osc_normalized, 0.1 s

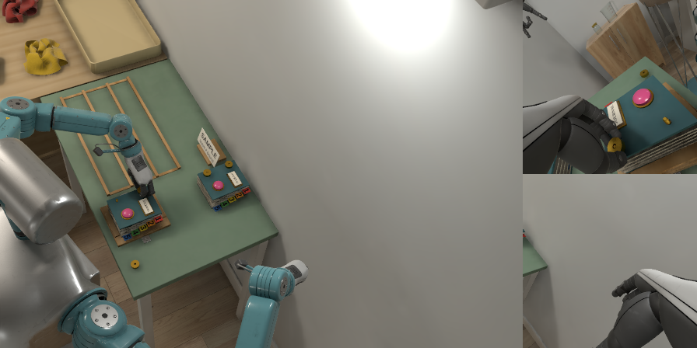R 467 -413 334, 0 0 -100, 100 -9 0, 72, tips 15 -12 123, 16 106 124, 6 44 74. L 467 165 84, 0 0 -100, 4 100 0, 17, tips 16 -30 124, 24 -61 125, 6 -62 125. Base. Camera -103 -664 1665, 47 33 -82, 70 -70 12

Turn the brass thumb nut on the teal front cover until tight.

[0.000, 0.000, 0.000, 0.000, 0.000, 0.000, -0.49, 0.000, 0.000, 0.000, 0.000, 0.000, 0.000, 0.000, 0.000, 0.000, -0.002, -0.001, -0.001, -0.001, -0.001, -0.327, 0.96, 0.000, 0.000, 0.000, 0.000, 0.000, 0.000, 0.000, 0.000, 0.000, 0.000, 0.000, 0.000]
